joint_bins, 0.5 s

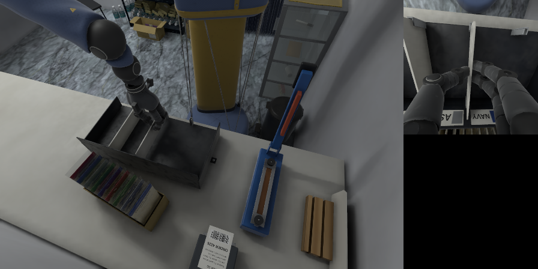R joints 98 55 -122 128 -63 -12 88, 559 -291 116, 3 6 -100, 34 94 6, 0, tips 0 -11 176, 15 9 177, -15 9 178. Torso joints 831. Base. Camera 1030 -84 756, -54 -3 -84, 2 100 -5

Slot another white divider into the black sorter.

123 127 127 125 131 125 126 0 128 128 128 128 128 128 128 128 128 128 128 128 128
